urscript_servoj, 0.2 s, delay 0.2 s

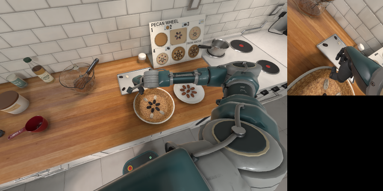R joints 57 62 -83 122 32 -61 66, 480 -161 55, 0 1 -100, 99 13 0, 14, tips 17 27 106, 17 68 107, 6 43 74, -10 41 65, -22 40 58. Torso joints 820. Base. Head -24 58. Camera 115 -33 616, 48 -21 -85, -41 -91 0
servoj([0.9966, 1.0744, -1.4411, 2.1282, 0.5520, -1.0605, 1.1481])
rq_move(218)
set_thumb([0.017, 0.027, 0.106])
set_index([0.017, 0.068, 0.107])
set_middle([0.006, 0.043, 0.074])
set_ring([-0.010, 0.041, 0.065])
set_little([-0.022, 0.040, 0.058])
set_torso([0.820])
set_base([0.000, 0.000, 0.0000])
set_head([-0.4255, 1.0163])

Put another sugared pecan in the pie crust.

servoj([1.0752, 0.7061, -1.3732, 1.7012, 0.5358, -1.4087, 1.4941])
set_middle([0.006, 0.044, 0.073])
set_ring([-0.010, 0.040, 0.066])
set_little([-0.021, 0.039, 0.059])
set_base([0.000, 0.000, -0.0001])
